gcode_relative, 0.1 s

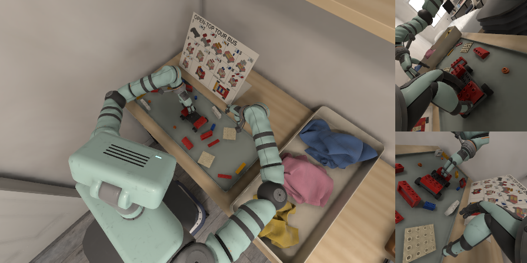R 604 54 97, 0 0 -100, 22 98 0, 74, tips 12 -4 104, 20 82 105, 6 82 105. L 496 262 61, 0 0 -100, 0 100 0, 26, tips 13 -20 104, 19 -58 105, 5 -58 105. Base. Camera 227 -146 897, 24 31 -92, 72 -69 -4

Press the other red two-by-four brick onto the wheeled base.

T2 G91 G1 X-0.2 Y0.2 Z-1.0 A0.0 B0.0 C-0.6 S11.0
